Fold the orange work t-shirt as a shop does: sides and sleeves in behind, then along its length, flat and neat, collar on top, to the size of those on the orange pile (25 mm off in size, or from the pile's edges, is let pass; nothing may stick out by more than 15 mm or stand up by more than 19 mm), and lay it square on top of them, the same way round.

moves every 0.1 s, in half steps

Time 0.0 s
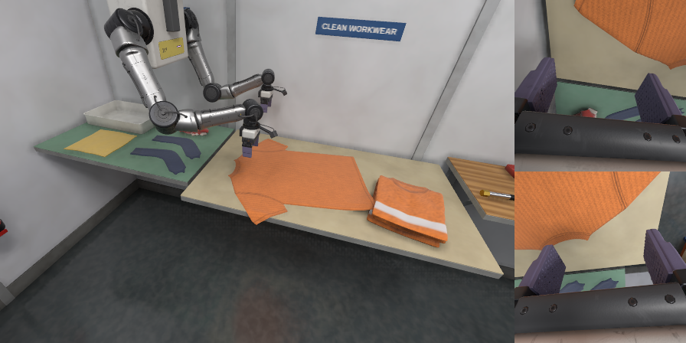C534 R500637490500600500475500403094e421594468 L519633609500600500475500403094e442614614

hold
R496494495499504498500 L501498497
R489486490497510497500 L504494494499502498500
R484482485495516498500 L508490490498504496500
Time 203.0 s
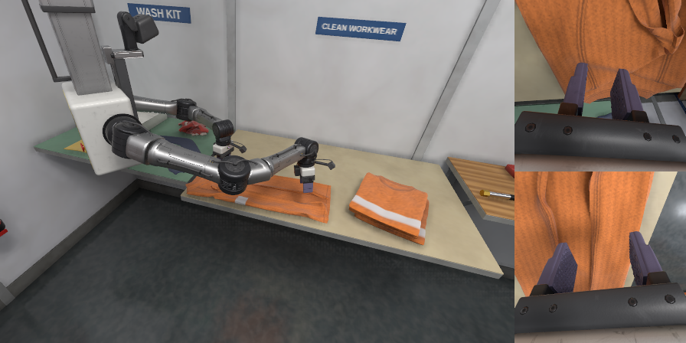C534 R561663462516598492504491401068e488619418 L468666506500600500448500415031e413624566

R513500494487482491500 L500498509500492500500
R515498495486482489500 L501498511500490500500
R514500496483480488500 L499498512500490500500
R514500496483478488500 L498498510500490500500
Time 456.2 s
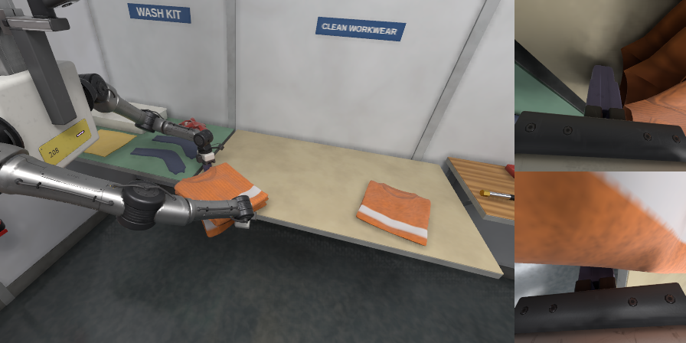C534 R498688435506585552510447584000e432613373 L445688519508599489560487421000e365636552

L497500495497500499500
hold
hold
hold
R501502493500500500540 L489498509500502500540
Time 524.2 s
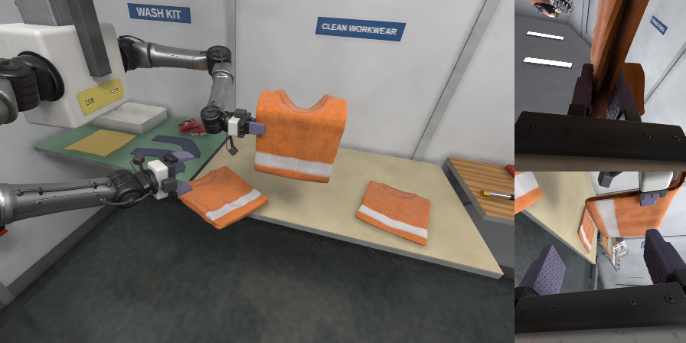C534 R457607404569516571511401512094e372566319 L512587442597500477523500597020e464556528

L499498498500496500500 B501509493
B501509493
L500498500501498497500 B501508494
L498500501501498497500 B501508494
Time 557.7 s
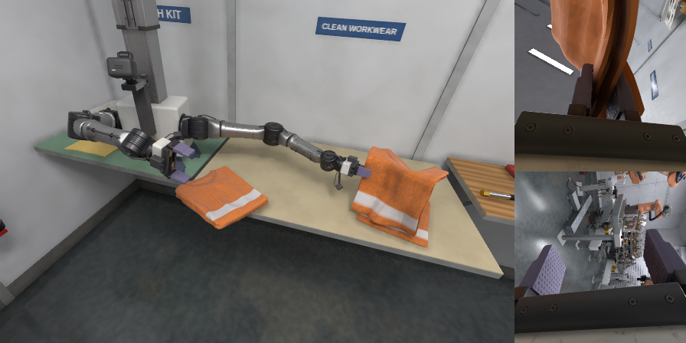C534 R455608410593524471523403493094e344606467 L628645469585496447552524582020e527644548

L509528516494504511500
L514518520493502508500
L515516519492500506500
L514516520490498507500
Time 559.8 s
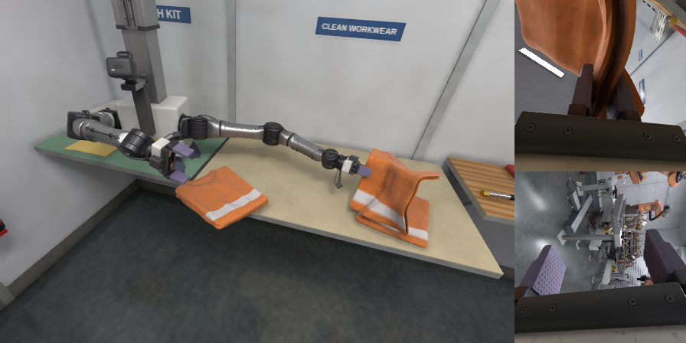C534 R455608410593524471523403493094e343606467 L631648474584500446551533579020e527643549

L492476486506502495500
L491476484508502494500
L490478483510500493500
L486480480509498491500
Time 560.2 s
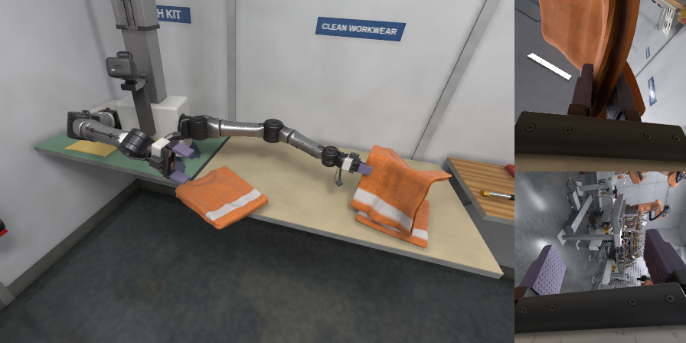C534 R455608410593524471523403493094e343606467 L629643471584500445553525581020e527639548

L486480480507500492500
L486480480508500494500
L486478480510500493500
L486478478509500491500
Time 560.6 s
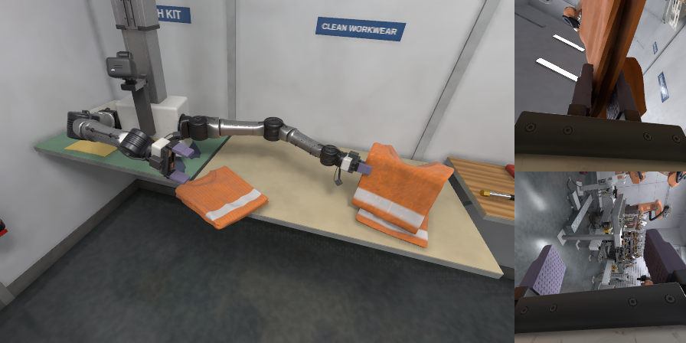C534 R455608410593524471523403493094e343606467 L625639466584500445554517583020e527636547

L486478478509500491500
L483484473507500492500
L481490469506500495500
L481492467505500496500
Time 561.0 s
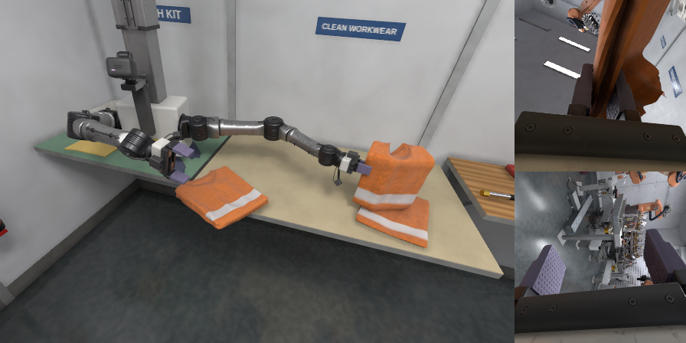C534 R455608410593524471523403493094e344606467 L622636460584500445554509583020e527634545

L480492470505500496500
L480492470506502495500
L480494470506502495500
L481494469505500496500
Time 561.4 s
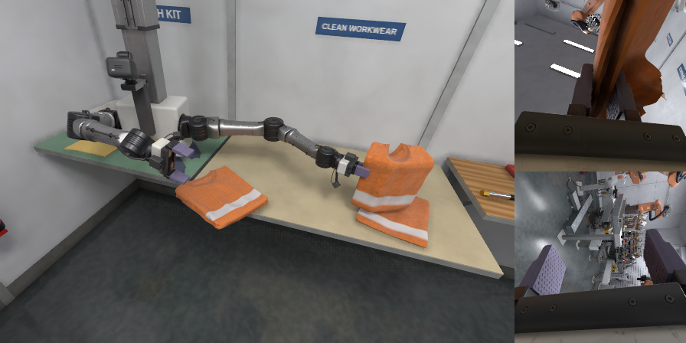C534 R455608410593524471523403493094e344606467 L617634454583500445555503583020e527634543

L482494471505498496500
L482494471
L480498470501500497500
L480500472501502497500
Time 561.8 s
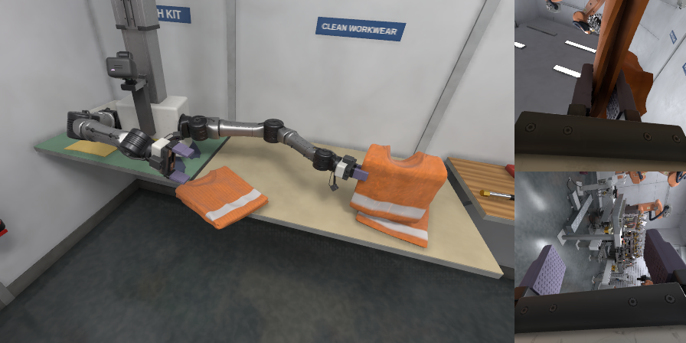C534 R455608410593524471523403493094e344606467 L613634447584500446554501584020e527635539

L483500473
L484500474
L484500474
L485500476
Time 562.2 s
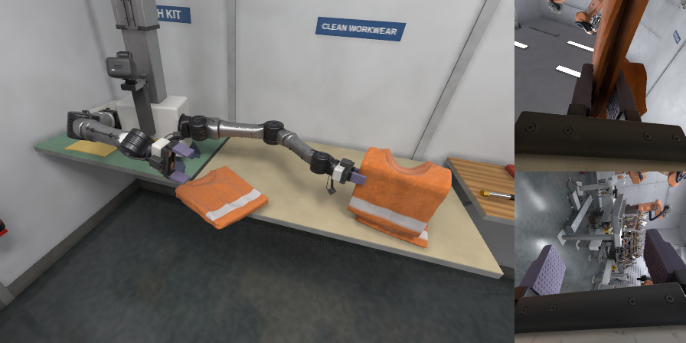C534 R455608410593524471523403493094e344606467 L609634441583500445555500583020e527636536

L486500478
L486500480
L488500479
L489500481
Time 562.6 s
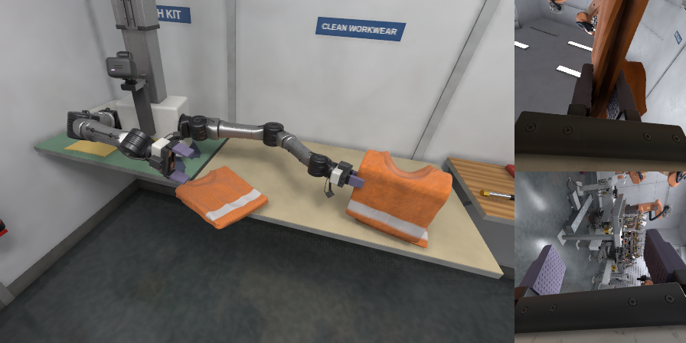C534 R455608410593524471523403493094e344606467 L606634437583500445555500583020e527637533

L490500483
L490500483
L492500486
L495500494
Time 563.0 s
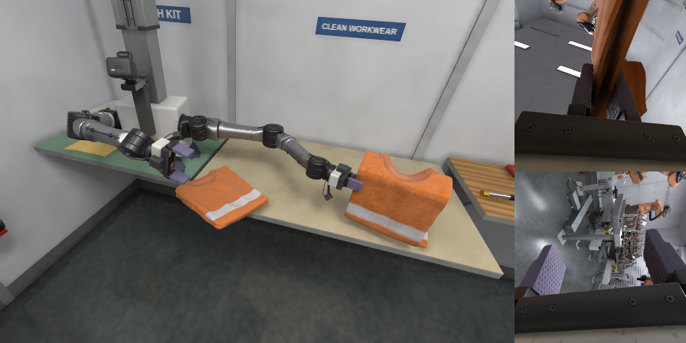C534 R455608410593524471523403493094e344606467 L604635433583500445555500583020e526637530

hold
hold
hold
L501502497501498497500
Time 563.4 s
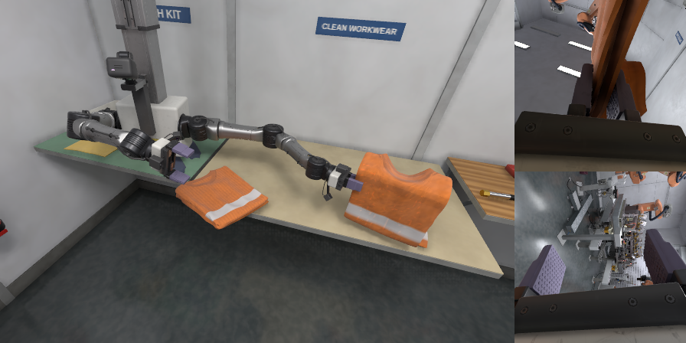C534 R455608410593524471523403493094e344606467 L604635433583500445555500583020e526637530

L503506497
L502508495500498500500
L500508496500496500500
L500510496
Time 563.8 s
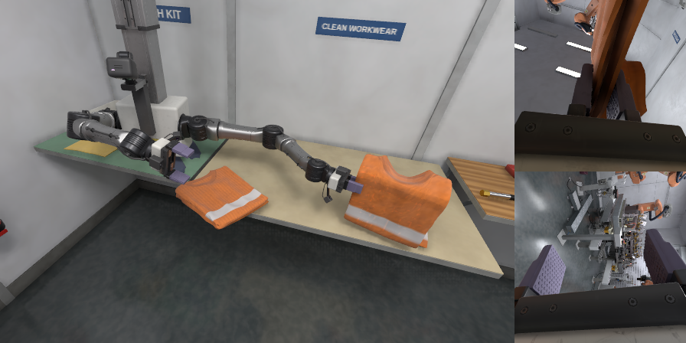C534 R455608410593524471523403493094e343606467 L604637432585500447553499585020e526638529

L502512495499498498500
L504512494499496498500
L502512495500496500500
L502514495500496500500
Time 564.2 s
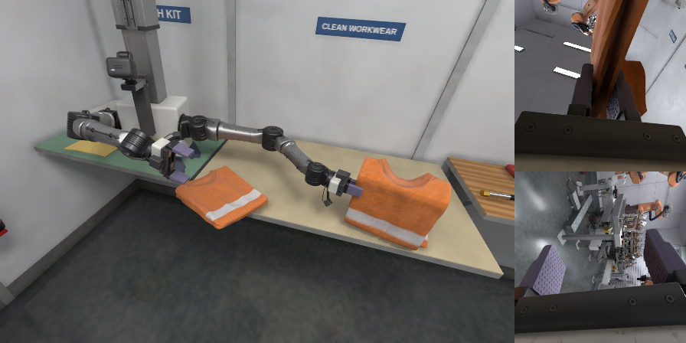C534 R455608410593524471523403493094e344606467 L604640431586500449551499586020e526639527

L502514495
L505508502497498499500
L509502511
L512500517
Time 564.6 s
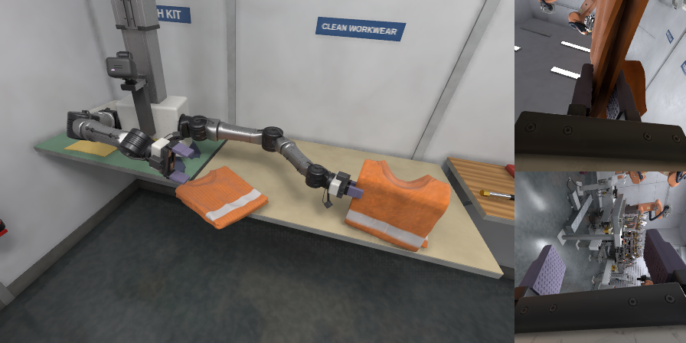C534 R455608410593524471523403493094e343606467 L606642432587500450550500587020e526640526

L510498517500500500500
L509498516498500501500
L509500516
L511500519
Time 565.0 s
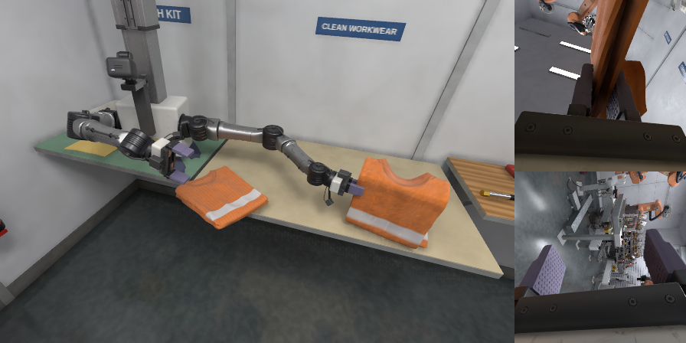C534 R455608410593524471523403493094e343606467 L608642436587500450550501587020e526639529

L511500519497500499500
L510500517
L509500516498500501500
L509500516
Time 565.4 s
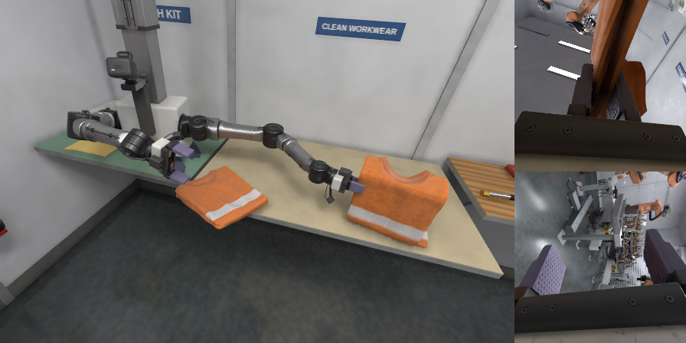C534 R455608410593524471523403493094e343606467 L610642440587500450550503587020e526638531

L509502516
L509502516497500499500
L509502516
L509502516498500501500
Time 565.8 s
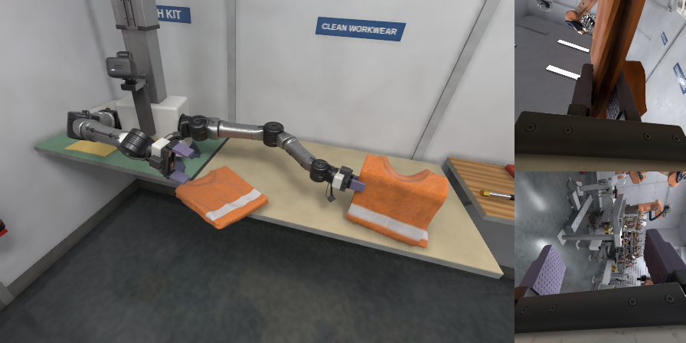C534 R455608410593524471523403493094e343606467 L612643443587500450550504587020e527637534

L510500513
L508500512498498501500
L508500512497498499500
L507502510497500499500
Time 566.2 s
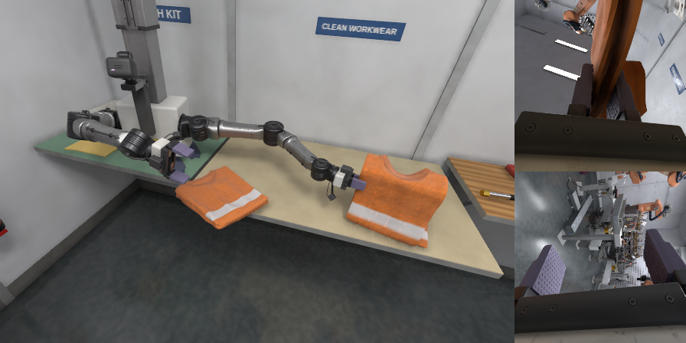C534 R455608410593524471523403493094e343606467 L614643446587500451549505587020e527636535

L507502510
L506500508
L506498508
hold
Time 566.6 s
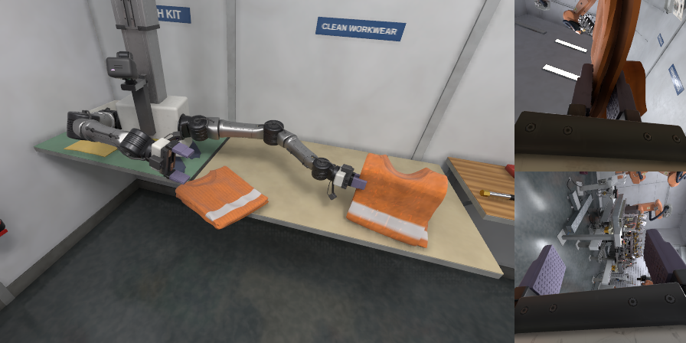C534 R455608410593524471523403493094e343606467 L615643448587500450549506587020e527636536

L501500502
hold
hold
L504500505
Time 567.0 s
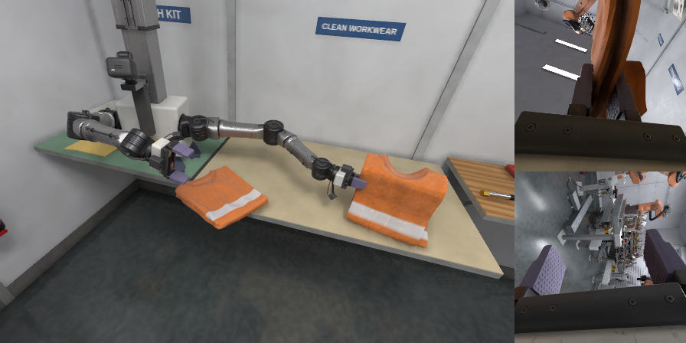C534 R455608410593524471523403493094e343606467 L615644448587500450549506587020e527636537

L507502510498500501500
L508504514
L509506516
L510506517
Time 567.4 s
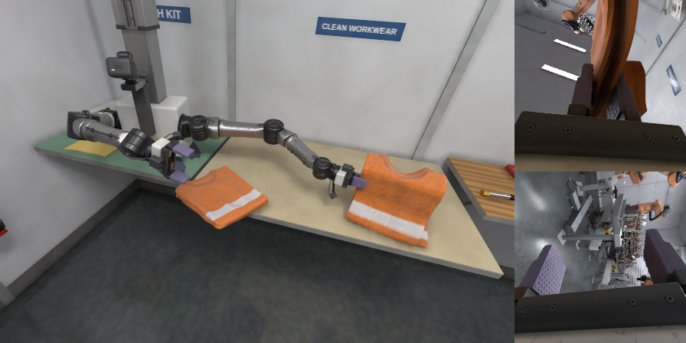C534 R455608410593524471523403493094e343606467 L617645451587500450549507587020e527635538

L510508517
L511510519
L511512519e501504513
L514514520497500499500e500506509
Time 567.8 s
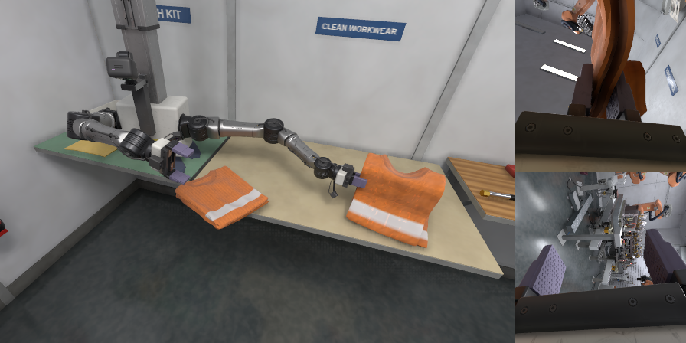C534 R455608410593524471523403493094e343606467 L619647455587500450550507587020e527635540

L514514520e502504508
L511516519
L511518519498500501500
L511522519
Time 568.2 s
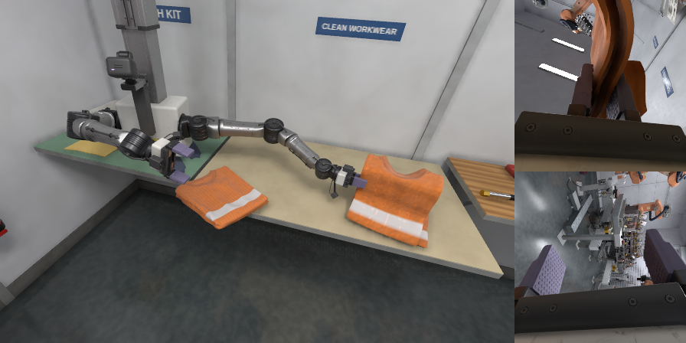C534 R455608410593524471523403493094e343606467 L621651459587500450550509586020e527636542

L511524519496500502500
L511524519495500503500
L511522519494500505500
L510522517494500505500
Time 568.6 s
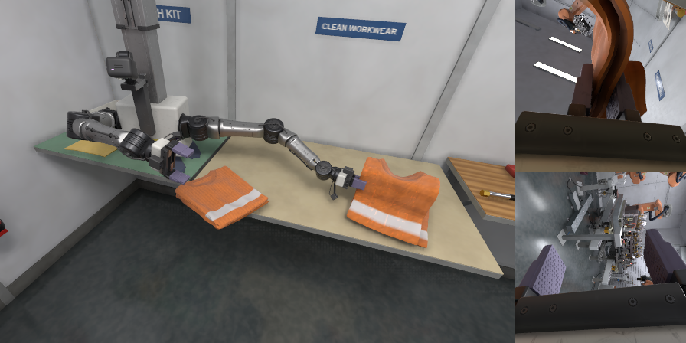C534 R455608410593524471523403493094e343606467 L624657463587500450550514586020e527637542

L509522516493500503500
L508518512493500503500
L506512508493498503500
L505508506493498503500
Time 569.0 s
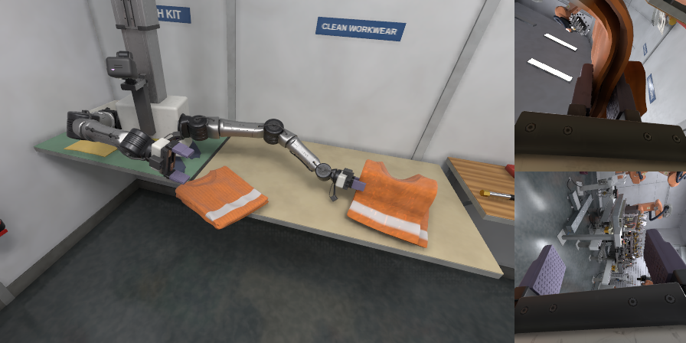C534 R455608410593524471523403493094e343606467 L625660466587500450549520585020e527637542

L505508506491500504500
L505508506493500503500
L503508507493500503500
L503508507493500503500
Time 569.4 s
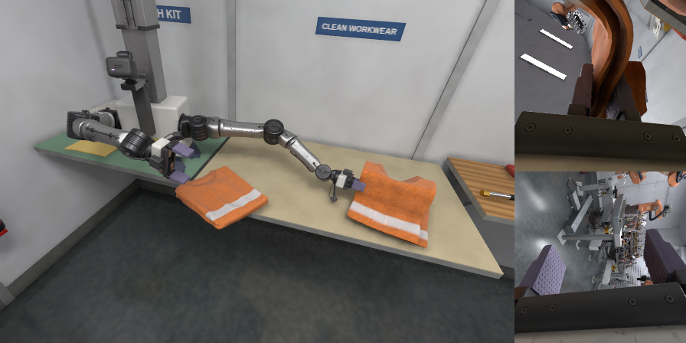C534 R455608410593524471523403493094e343606467 L626662467587500450548527583020e527638542

L504506505495500503500
L504506505496500502500
L502504504496500502500
L501502502
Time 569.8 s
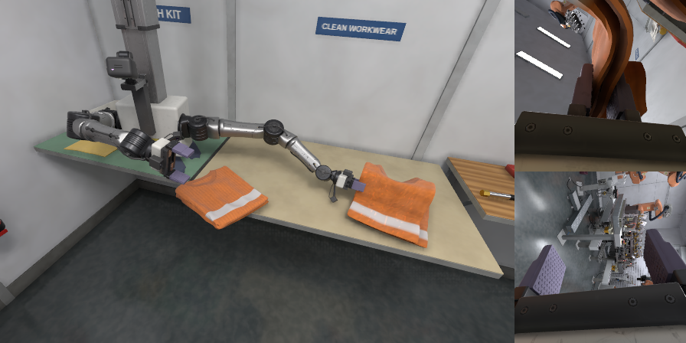C534 R455608410593524471523403493094e343606467 L627663468586500450548531582020e527638542

hold
hold
hold
L501502502496500502500
L502506504491500504500
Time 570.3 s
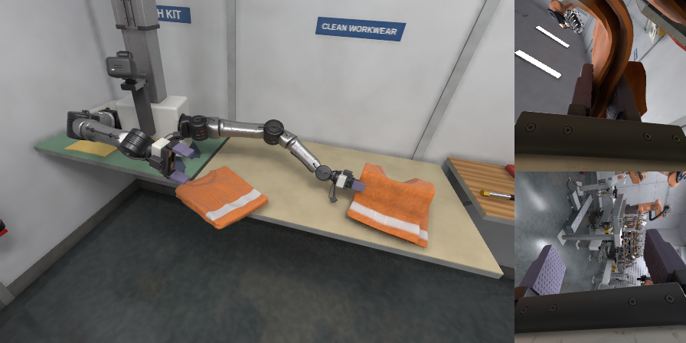C534 R455608410593524471523403493094e343606467 L627664469586500450547533582020e527638542

L504506505489500505500
L505508506489500505500
L505510506488498508500
L505508506486498508500
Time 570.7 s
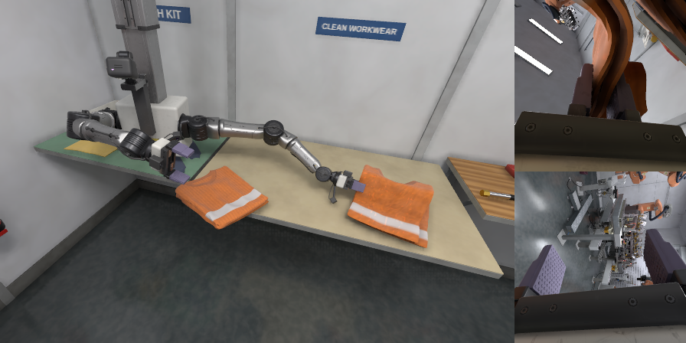C534 R455608410593524471523403493094e343606467 L628666470587500450545543578020e527639541

L506508508486500508500
L504510509484500508500
L504506509482500508500
L507504510483500510500
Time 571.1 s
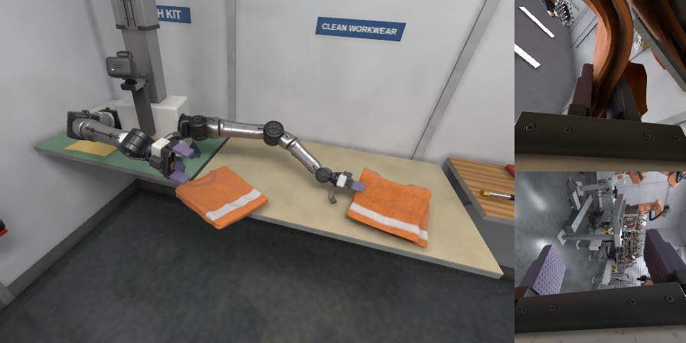C534 R455608410593524471523403493094e343606467 L628668471587500450542554573020e527639541

L507502510483498510500
L507502510483498510500
L507504510483500510500
L507504510481500511500
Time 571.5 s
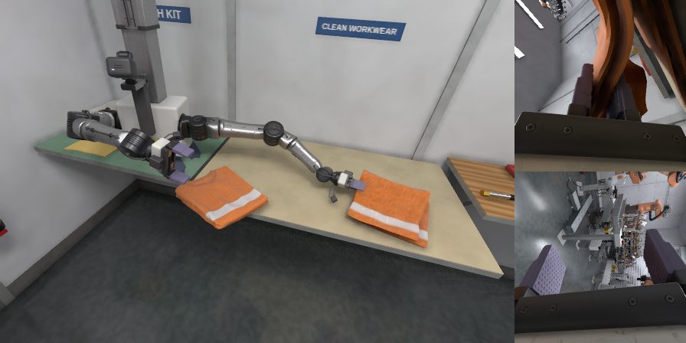C534 R455608410593524471523403493094e343606467 L630668474587500450536569563020e527640541

L504502509481500511500
L503500507482500508500
L505500506482500508500
L505500506483500510500
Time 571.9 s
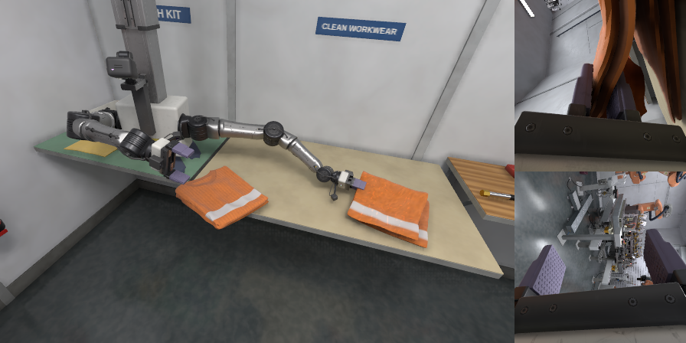C534 R455608410593524471523403493094e343606467 L631669475587500450531579553020e527640541

L505502506483498510500
L506502508483498510500
L503500507484500509500
L503500507485500507500
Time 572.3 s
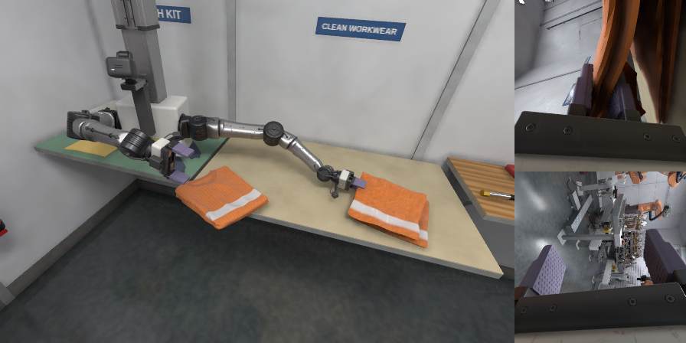C534 R455608410593524471523403493094e343606467 L632669477587500450524587543020e527640541

L504500505487500506500
L504500505489500505500
L503500505490498507500
L502500504492498506500
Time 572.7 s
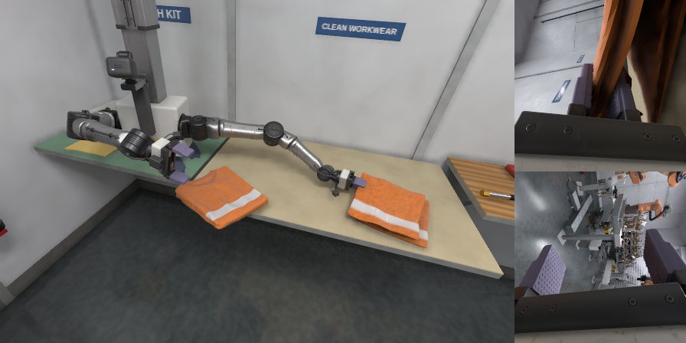C534 R455608410593524471523403493094e343606467 L632669478587500450519592534020e527640542

L503500501495500503500
hold
L500500500
hold
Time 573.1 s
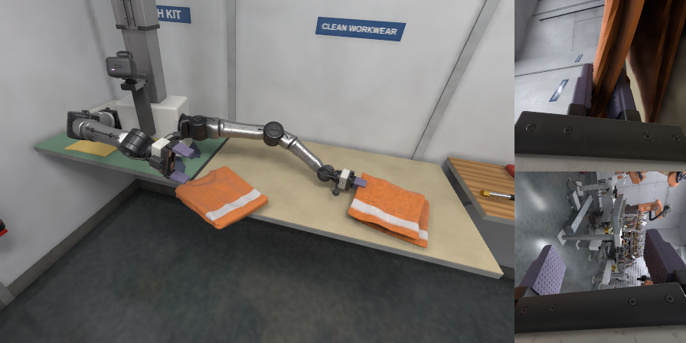C534 R455608410593524471523403493094e343606467 L632669478587500450518593532020e527640541

hold
L500500500498500501500
L501502502496500502500
L501502502495500503500
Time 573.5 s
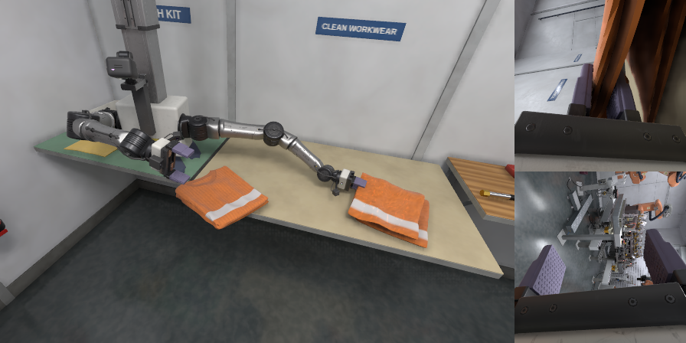C534 R455608410593524471523403493094e343606467 L632670478587500450517594530020e527640541

L501502502493500503500
L501502502491500504500
L501504502492502506500
L501504502492502506500
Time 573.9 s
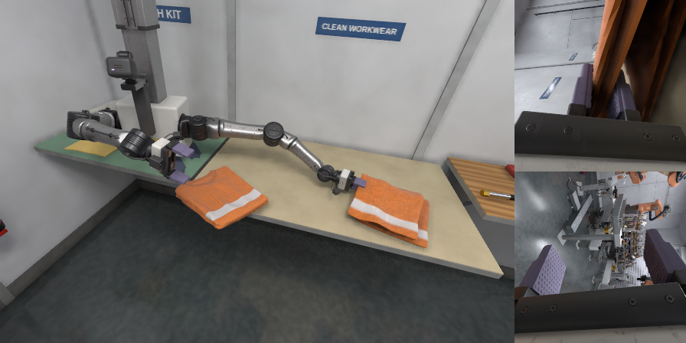C534 R455608410593524471523403493094e343606467 L633670479586500450514596524020e527641541

L501504502491500504500
L501504502489500505500
L502504504490500507500
L501504502490500507500
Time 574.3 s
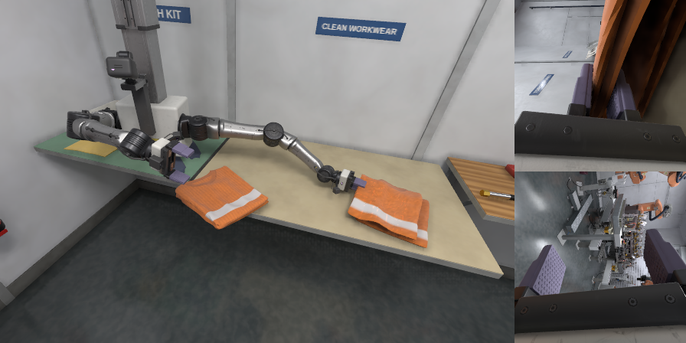C534 R455608410593524471523403493094e343606467 L633671479587500450509598517020e527641541

L503504503489500505500
L503504501489500505500
L504504500490500507500
L504504500490500507500
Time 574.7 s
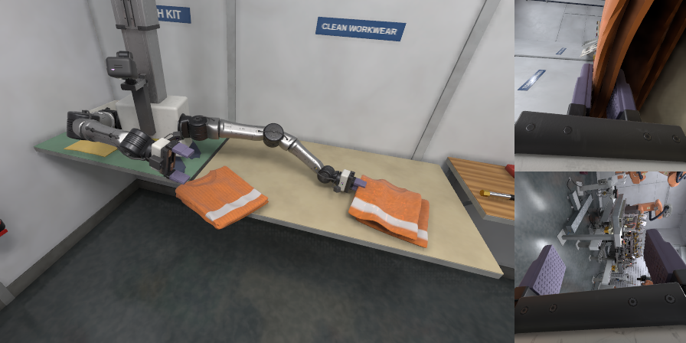C534 R455608410593524471523403493094e343606467 L634672480587500450505600508020e527641539

L504504500489500505500
L504504500491500504500
L506504499494500505500
L510502498495500504500
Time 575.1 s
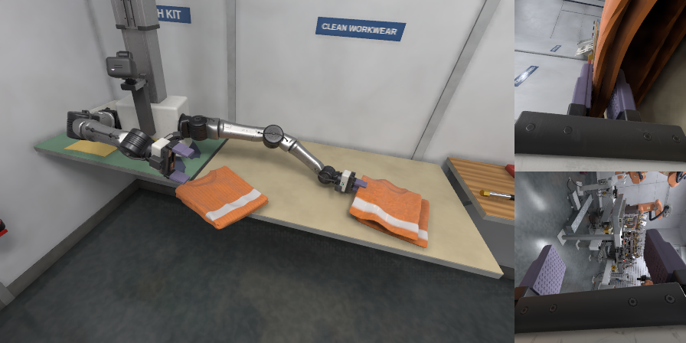C534 R455608410593524471523403493094e343606467 L635673480586500450501600502020e527642537

L513500494496500502500
L516500492
L514500492
L508500494
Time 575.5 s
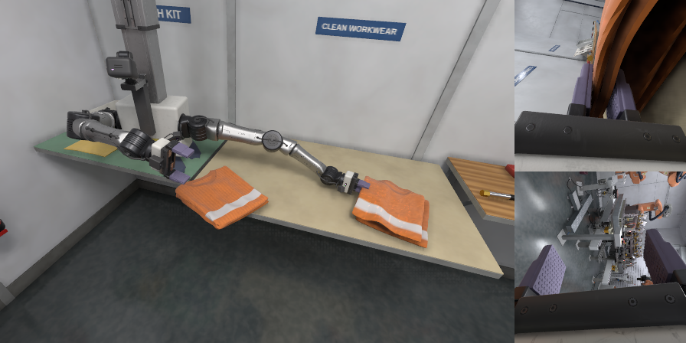C534 R455608410593524471523403493094e343606467 L637673478586500449500600501020e526645530

hold
hold
hold
hold
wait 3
